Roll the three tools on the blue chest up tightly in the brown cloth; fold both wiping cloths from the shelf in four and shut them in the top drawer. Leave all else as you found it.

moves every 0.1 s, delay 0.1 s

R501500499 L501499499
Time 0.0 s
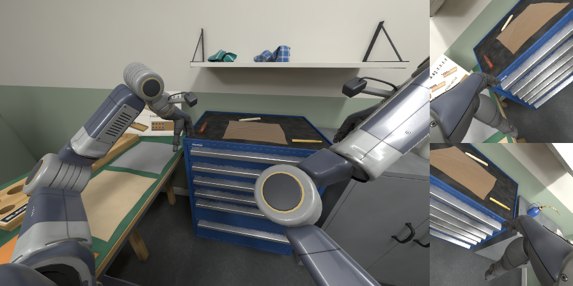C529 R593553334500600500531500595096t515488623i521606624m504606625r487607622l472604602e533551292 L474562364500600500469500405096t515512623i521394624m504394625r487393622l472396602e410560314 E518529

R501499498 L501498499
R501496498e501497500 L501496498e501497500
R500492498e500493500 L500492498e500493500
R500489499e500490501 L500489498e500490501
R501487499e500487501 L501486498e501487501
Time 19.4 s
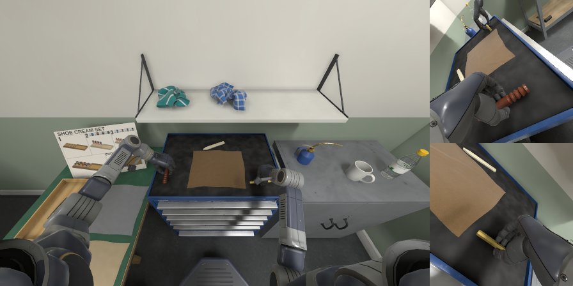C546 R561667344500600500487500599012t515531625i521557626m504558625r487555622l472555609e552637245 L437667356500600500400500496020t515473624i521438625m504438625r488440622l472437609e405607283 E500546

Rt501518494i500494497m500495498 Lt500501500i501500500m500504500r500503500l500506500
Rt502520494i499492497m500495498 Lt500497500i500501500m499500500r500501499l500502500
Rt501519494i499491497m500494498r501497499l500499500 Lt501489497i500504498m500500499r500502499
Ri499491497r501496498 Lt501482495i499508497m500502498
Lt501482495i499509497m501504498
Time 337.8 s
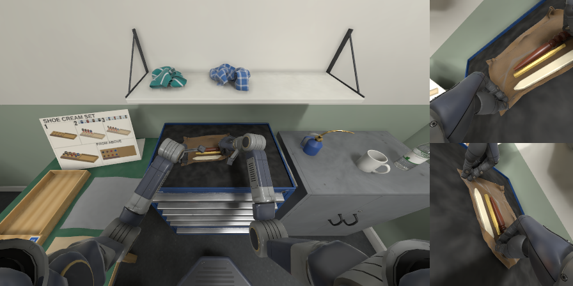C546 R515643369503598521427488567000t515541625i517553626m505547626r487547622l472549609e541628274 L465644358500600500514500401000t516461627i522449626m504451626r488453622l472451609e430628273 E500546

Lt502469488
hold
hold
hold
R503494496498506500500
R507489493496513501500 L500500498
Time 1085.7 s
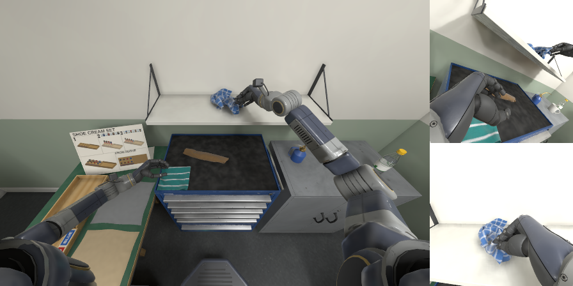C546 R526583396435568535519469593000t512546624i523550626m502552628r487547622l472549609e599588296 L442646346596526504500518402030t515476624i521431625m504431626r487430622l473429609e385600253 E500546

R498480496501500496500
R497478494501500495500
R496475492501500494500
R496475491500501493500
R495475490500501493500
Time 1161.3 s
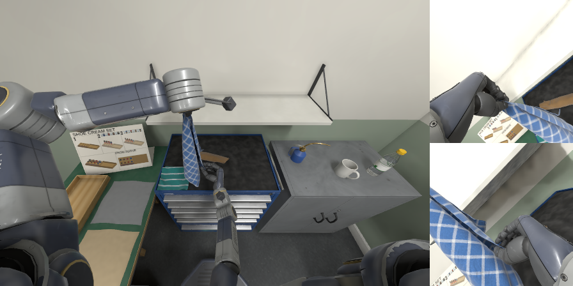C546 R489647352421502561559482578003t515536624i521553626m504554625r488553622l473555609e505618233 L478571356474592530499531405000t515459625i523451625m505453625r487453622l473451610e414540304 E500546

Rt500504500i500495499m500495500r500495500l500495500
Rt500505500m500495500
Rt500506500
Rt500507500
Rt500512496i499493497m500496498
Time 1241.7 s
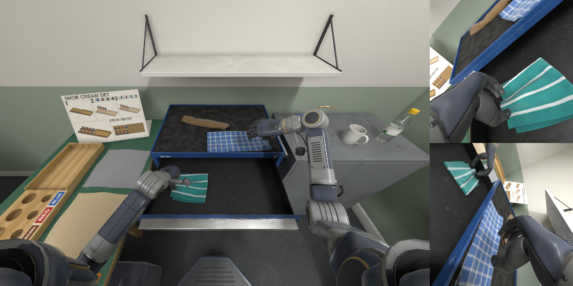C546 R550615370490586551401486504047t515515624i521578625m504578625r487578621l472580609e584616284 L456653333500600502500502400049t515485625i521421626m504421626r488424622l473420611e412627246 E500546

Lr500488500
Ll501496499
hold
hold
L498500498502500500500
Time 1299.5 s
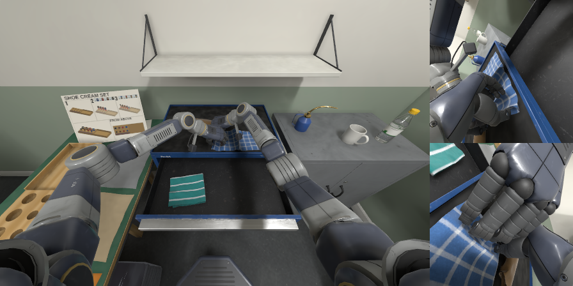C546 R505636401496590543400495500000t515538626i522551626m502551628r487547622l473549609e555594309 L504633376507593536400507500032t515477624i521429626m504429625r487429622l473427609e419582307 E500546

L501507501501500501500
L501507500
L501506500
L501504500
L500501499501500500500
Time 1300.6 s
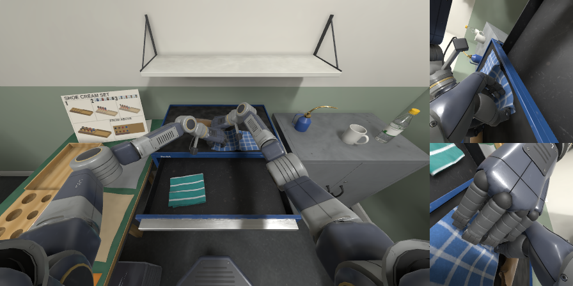C546 R505636401496590543400495500000t515538626i522551626m502551628r487547622l473549609e555594309 L505636377507592538400507500029t514476624i521432626m504431625r487431622l473429609e420585307 E500546

L503501499t501495500i500506500m500504500r500505500l500505500
L503501499500500498500t501495500i500506500m500504500r500505500l500505500
L504501499500500497500t501495500i500506500m500504500r500505500l500505500
L503501499500500497500t501495500i500506500m500504500r500505500l500506500
L503501499500500497500t501495500i500506500m500504500r500505500l500506500e502502500
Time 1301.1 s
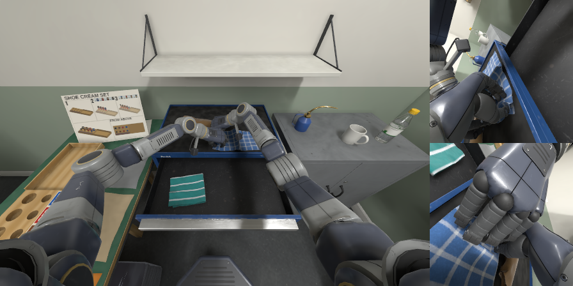C546 R505636401496590543400495500000t515538626i522551626m502551628r487547622l473549609e555594309 L506636377511592538401512500015t514470625i521441626m504437625r487439622l472436609e420587306 E500546

L504501499t501494500i500507500m500505501r500505500l500506500
L504501499t501494500i500507499m500505500r500505500l500506500
Lt501493500i500508499m500505500r500505500l500506500
L502501498t501493499i500507498m500506499r500506500l500506500
Lt501492499m500505500r500506500l500506500
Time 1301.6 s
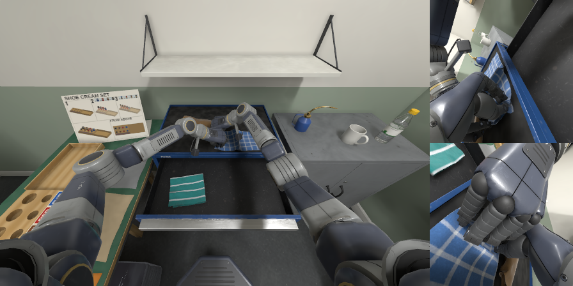C546 R505636401496590543400495500000t515538626i522551626m502551628r487547622l473549609e555594309 L508637377513592538401514500003t514464625i521448626m504445625r487447622l472446610e421587306 E500546

L501501499i500502499m500505500r500506500
Lt501495499m500505500
Lm500506499
Lt502487496i499506498m500503498
Lt503479493i499511496m500504497
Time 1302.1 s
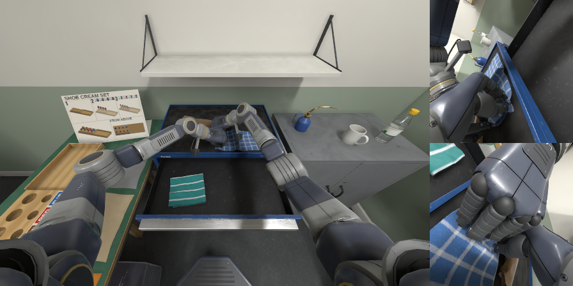C546 R505636401496590543400495500000t515538626i522551626m502551628r487547622l473549609e555594309 L508636378514592538401515500000t514464626i522448626m504449626r487453622l472451610e421587306 E500546

Lt504472489i498514495m501506496
hold
hold
Li499514494
hold
hold
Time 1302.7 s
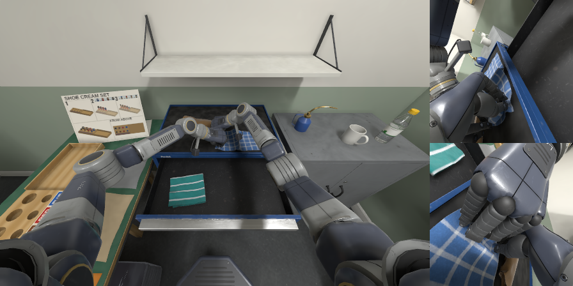C546 R505636401496590543400495500000t515538626i522551626m502551628r487547622l473549609e555594309 L508636378514592538401515500000t514462625i521449626m504449626r487454622l472451610e421587306 E500546

R500499498 L500499498
R501496498 L501496498
R502492499 L501492499
R502488499t502526490i498488495 L502489499
R501487498t501520494i498491497m502492496 L502487498500500500500
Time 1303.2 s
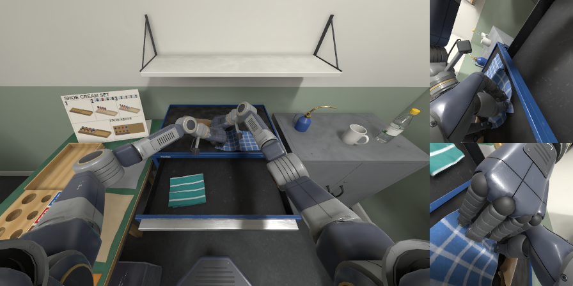C546 R505634401496590542400495500000t515538626i522551626m502551628r487547622l473549609e556593309 L508634377513592538401514500000t514461625i522448626m504448626r487454622l472451610e421586306 E500546

R501487497t501518494i498493497m502493496 L502487498
R501490498 L501490498
R501493499 L501494498
L500497499
hold
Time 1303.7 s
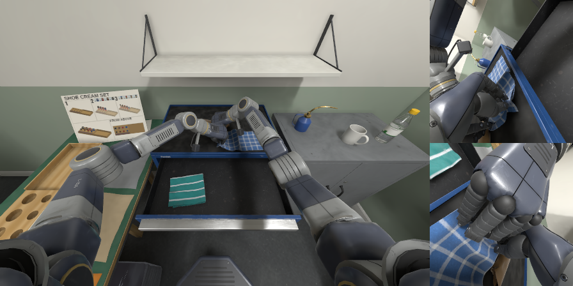C546 R506629401496590542400495500000t515537626i521551626m503551627r487547622l473549609e557592310 L509630377513592537401514500000t514461625i522448626m504448626r487454622l472451610e420584307 E500546

Rt501518495
hold
L501499499
R502496498 L501497498
R503493497 L502493498
R505488497 L504488498
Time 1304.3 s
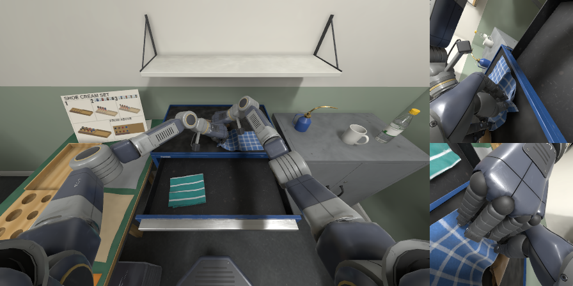C546 R506628401496590543400495500000t515537627i521551626m503551627r487547622l473549609e557592309 L509628377513592537401514500000t514461625i522448626m504448626r487454622l472451610e421583307 E500546

R507485497 L506484498
R509480497 L507480497e503487505
R510477497 L508477497e504484506
R510475497 L509475497e506485506
R511473497 L510473497e506485505
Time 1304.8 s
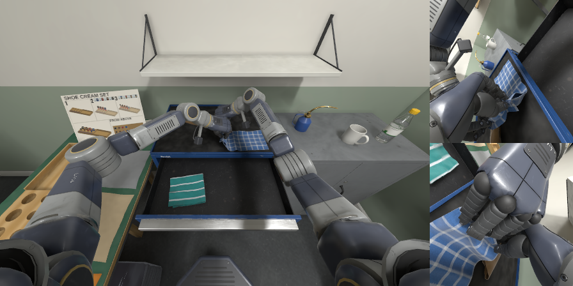C546 R511617400496590543400495500000t515537627i521551626m503551627r487547622l473549609e561590310 L513617376513592537401514500000t514461625i522448626m504448626r487454622l472451610e422575310 E500546

R512472497 L509473497
R511473496 L509473497
R510474497 L509474497
R510477497 L508476497
R509479497 L506479497
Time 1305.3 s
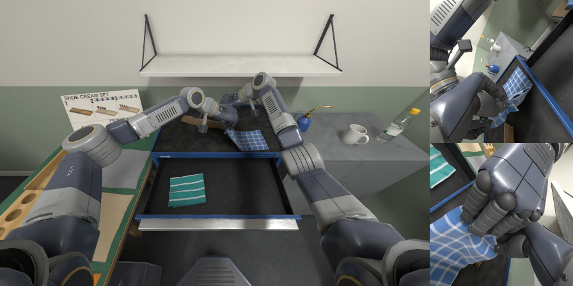C546 R517602399496590543400495500000t515537627i521551626m503551627r487547622l473549609e564584312 L518603375513592537401514500000t514461625i522448626m504448626r487454622l472451610e425568312 E500546

R507483497e505488503 L506482498e506488503
R505487498 L504488498
R503492498 L502492498
hold
hold
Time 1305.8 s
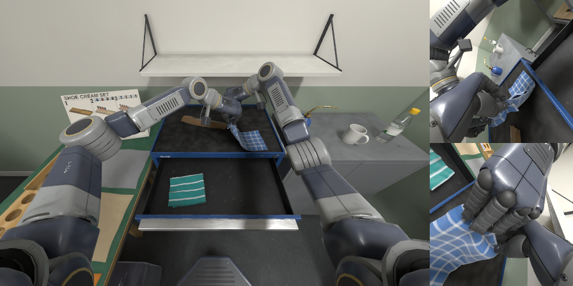C546 R520597399496590542400495500000t515537627i521551626m503551627r487547622l473549609e566581313 L520597375513592537401514500000t514461625i522448626m504448626r487454622l472451610e426563313 E500546

hold
hold
hold
R499499498
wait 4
R501497499 L502497498
R503495498 L503494498
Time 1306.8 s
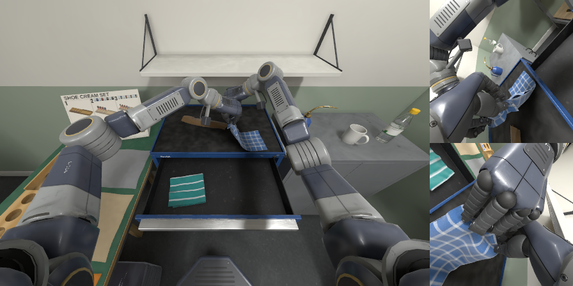C546 R519596399496590542400495500000t515537627i521551626m503551627r487547622l473549609e566580313 L520596375513592537401514500000t514461625i522448626m504448626r487454622l472451610e426563313 E500546

R506490497 L506489498
R509486497 L509485497
R511482497 L510482496
R512479497 L510479495
R510478496 L510478495
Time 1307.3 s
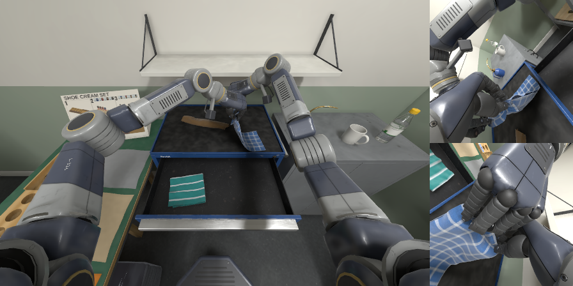C546 R524588398496590543400495500000t515537627i521551626m503551627r487547622l473549609e568576313 L525588374513592537401514500000t514461625i522448626m504448626r487454622l472451610e430559314 E500546

R509478495 L509478495e509486501
R508478495 L507478494
R507477495 L507477493
R506477494 L505477493
R505477493 L504477492
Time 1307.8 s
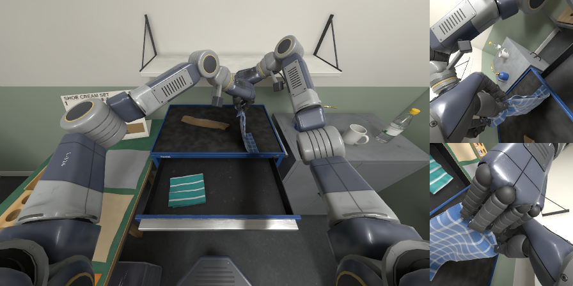C546 R529576396496590542400495500000t515537627i521551626m503551627r487547622l473549609e570569314 L529576372513592537401514500000t514461625i522448626m504448626r487454622l472451610e434552314 E500546

R504477493 L504477491
R503478492 L503477491e505486498
R503477491t501520493i499492497m502492496 L502477490e504485498
R502478490t502523492i499490496 L502478489e504487498
R501480490t502525492i499489496m502491496 L501480489
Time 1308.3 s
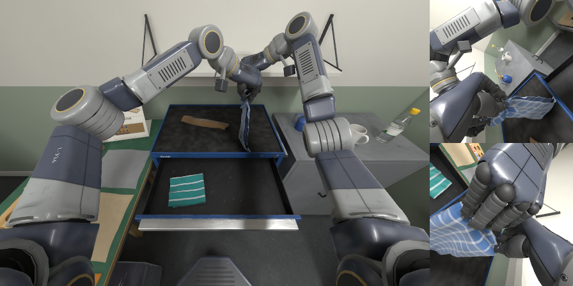C546 R531564392496590543400495500000t515537626i522551626m504551627r487547622l473549609e571563314 L531564367513592537401514500000t514461625i522448626m504448626r487454622l472451610e436544313 E500546

R501484491t502527490i498488495m501490495 L500483490
R500488494t502529489i498487495 L499487493
R500493496t502530488 L500493496
L500497497
Rt501527490i497488495 L499498498
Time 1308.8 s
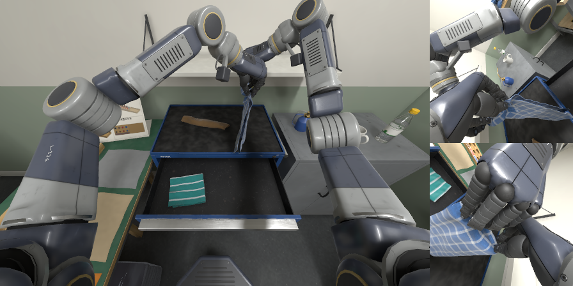C546 R532558390496590542400495500000t516538626i524551626m504551628r487547622l473549609e572560314 L532558365513592537401514500000t514461625i522448626m504448626r487454622l472451610e436541312 E500546

R499499498t500520494i497492497m501492496
R499499498t500517494i497493497
hold
hold
Rm500493496
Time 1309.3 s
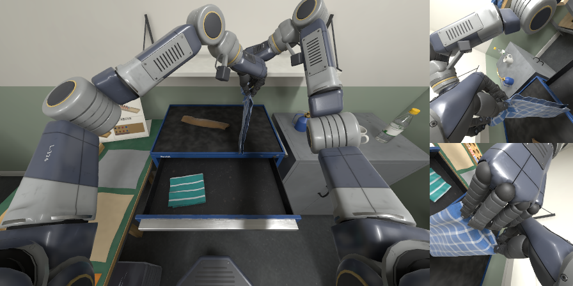C546 R531558389496590542400495500000t515536626i522550626m505550627r487547622l473549609e572560314 L531558365513592537401514500000t514461625i522448626m504448626r487454622l472451610e436541312 E500546

Rt501519495
hold
Rt501521493i499493497m500493496
Rt502523493i499491497m501492496
Rt502525491i498490496m501491495
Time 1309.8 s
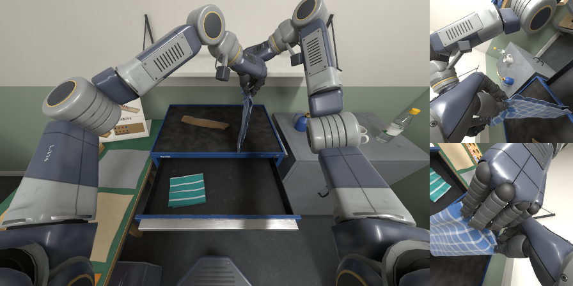C546 R531558389496590542400495500000t515537626i522551626m503551627r487547622l473549609e572560314 L531558365513592537401514500000t514461625i522448626m504448626r487454622l472451610e436541312 E500546

Rt502527490i498489495
Rt501520494i499491497m500492496
Rt501517495i500491497m500493497
hold
hold
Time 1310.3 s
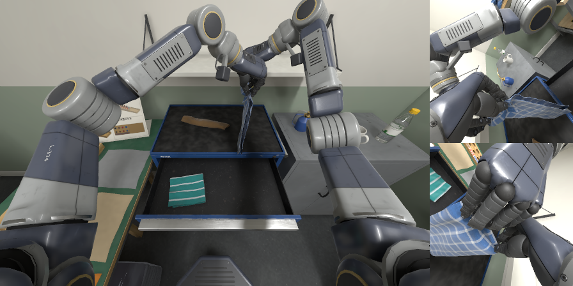C546 R531558389496590542400495500000t515538626i522552626m503551628r487547622l473549609e572560314 L531558365513592537401514500000t514461625i522448626m504448626r487454622l472451610e436541312 E500546

hold
hold
hold
hold
hold
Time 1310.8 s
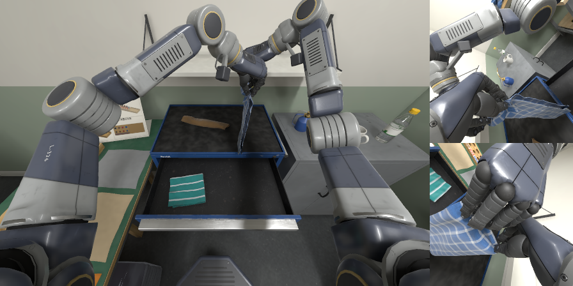C546 R531558389496590542400495500000t515538626i522552626m503551628r487547622l473549609e572560314 L531558365513592537401514500000t514461625i522448626m504448626r487454622l472451610e436541312 E500546

hold
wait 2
R499499497 L499499496
R498499494 L498499494
R497499490t501519494m502493496 L497499490
R496499487t502521493i498490496m502492496 L496499486
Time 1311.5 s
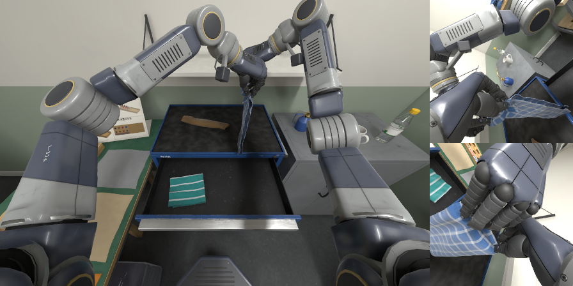C546 R531558387496590543400495500000t515538626i522552626m503551628r487547622l473549609e572562314 L531558363513592537401514500000t514461625i522448626m504448626r487454622l472451610e434541312 E500546

R495499483t501519494i498491497m501493496e507509498 L495498482e496501500
R494499479t501521493i498490496m501492496 L493498479e487496496
R492500477t502523492i499489496 L492499477e484493494
R490499475t502525491i499487495m501491495 L491499475e484495494
R489500475t502527490m501490495 L489499474e484498494
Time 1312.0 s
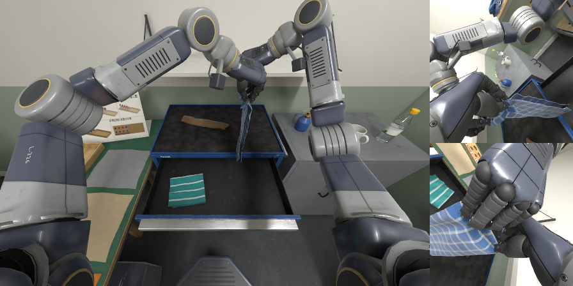C546 R527558377496590543400495500000t515538626i522553626m504551627r487547622l473549609e576568313 L527558352513592538401514500000t514461625i522448626m504448626r487454622l472451610e426539309 E500546

R489499475t502529489i498485494 L489499475e484497493
R489500475 L489500476
R488500476m500489494 L488499476
R487501477 L487501476e486506496
R486503477 L486503477e487512498
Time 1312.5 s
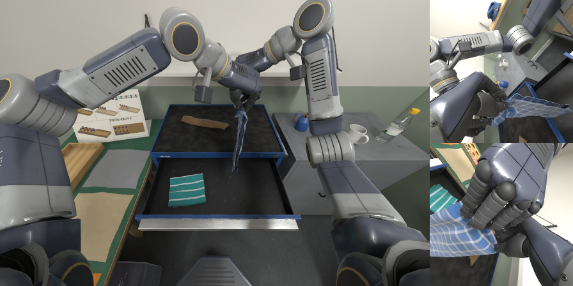C546 R521558364496590543400495500000t516539626i524552626m503551628r487547622l473549609e576574312 L521558339513592538401514500000t514461625i522448626m504448626r487454622l472451610e417538305 E500546

R486505478 L486504479
R485506479 L485505479
R485507480e501507498 L485507479
R485508481t501522492i496489495m501491495e506505497 L485509481
R485512483t501524491i496488495e503508497 L485512483
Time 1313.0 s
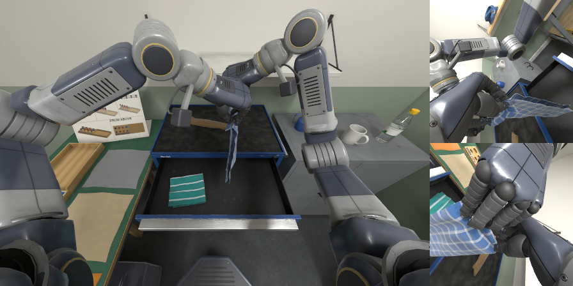C546 R513562353496590543400496500000t516539626i523553626m503551627r487547622l473549609e576578311 L513562328514592538401515500000t514461625i522448626m504448626r487454622l472451610e408542301 E500546

R485516486t501526490i496486494m502490495 L486515486
R486518490t501519493i498488496m502492496 L487518489
R488520492t501515495i499490497m502493497 L488521492
R491523494t501515495 L490522494
R493524495 L493523494e491512494
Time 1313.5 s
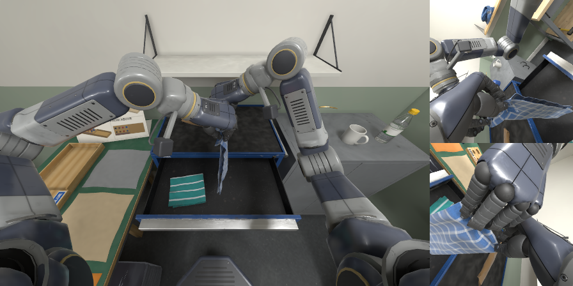C546 R506573348496590542400496500000t516539626i521553627m503550627r487547622l473549609e575587309 L506573323514592537401515500000t514461625i522448626m504448626r487454622l472451610e400550297 E500546

R495524496 L495524496e492510494
R497524497 L497524497
R498523499 L498523498
R499520499 L499521499
R500517499 L499517499
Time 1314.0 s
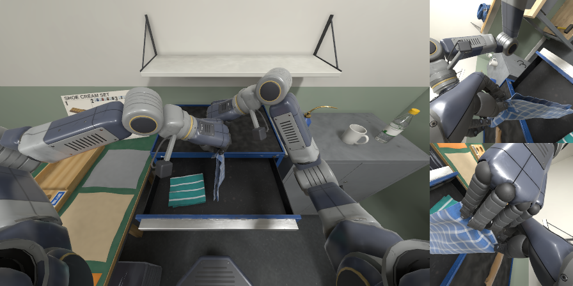C546 R504586347496590542400495500000t516539626i521553627m503550627r487547622l473549609e575597304 L504586322513592537401514500000t514461625i522448626m504448626r487454622l472451610e396556294 E500546

R500513499 L500512498
R501508499 L500508498
R501505499 L501505498
L501502498
R500500499
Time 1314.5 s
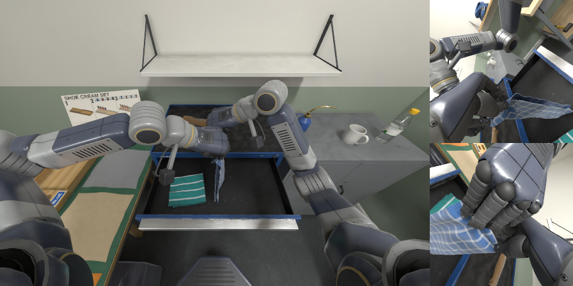C546 R504590347496590542400495500000t516539626i521553627m503550627r487547622l473549609e576601302 L504590322513592537401514500000t514461625i522448626m504448626r487454622l472451610e396559294 E500546

hold
hold
hold
hold
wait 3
R502501499 L502502499
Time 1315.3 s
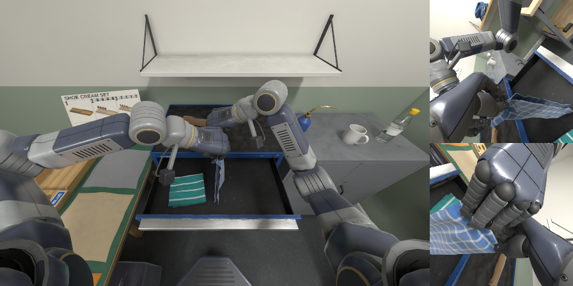C546 R504590347496590542400495500000t516539626i521553627m503550627r487547622l473549609e576600302 L504590322513592537401514500000t514461625i522448626m504448626r487454622l472451610e396559294 E500546

R504504499 L504504499
R507508499 L507507498e504498504
R511511499 L510510498
R515512499 L515511499
R517511499 L518512498
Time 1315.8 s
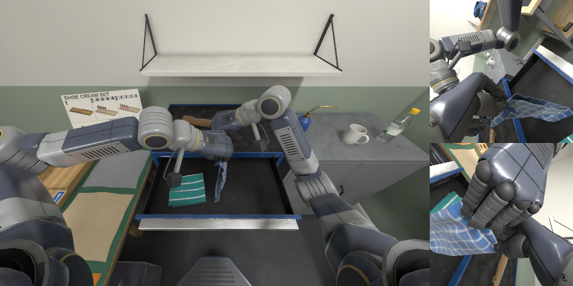C546 R509595347496590543400495500000t516539626i521553627m503550627r487547622l473549609e578605298 L509595322513592537401514500000t514461625i522448626m504448626r487454622l472451610e399558298 E500546

R519511499 L519512498
R519512499e511509485 L519511499500500500500
R518512498t501519494i499489496m501493496e510509485 L518512498
R517513498t500517495i499491497e507510486 L517513498
R516514499 L516514499
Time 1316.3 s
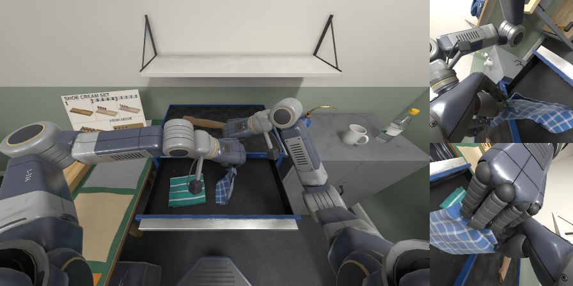C546 R518602347496590543400495500000t516539626i522553627m503550627r487547622l473549609e583611290 L519602322513592537401514500000t514461625i522448626m504448626r487454622l472451610e408561305 E500546

R516514499t500516495 L516514499
R516515499 L516514498
R516515499 L515514498
R516515499 L515515498
R515515499 L515515499
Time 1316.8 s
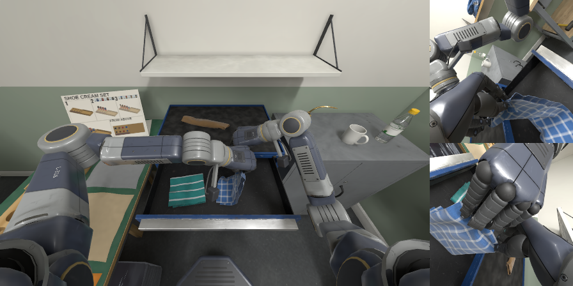C546 R528611347496590543400495500000t516539626i522554627m503550627r487547622l473549609e585617282 L527611322513592537401514500000t514461625i522448626m504448626r487454622l472451610e417567310 E500546

R515515499 L516515499e516510506
R516515499 L516514498e516507506
R516514499 L515514498
R516514499 L515514499
R515514499 L515515499
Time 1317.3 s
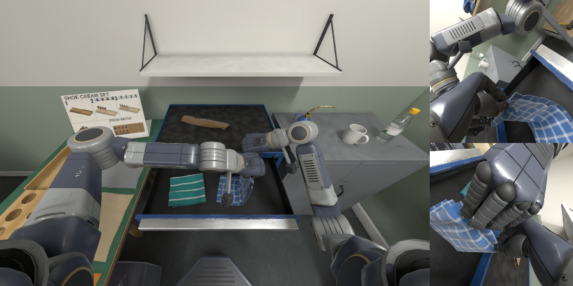C546 R537619347496590542400495500000t516539626i522554627m503550627r487547622l473549609e586621274 L536619322513592537401514500000t514461625i522448626m504448626r487454622l472451610e426572313 E500546

R515515499500500500500 L516515498
R515515499 L516514498
R515514499 L515514499
R516513499 L515514499
R516513499 L515514498
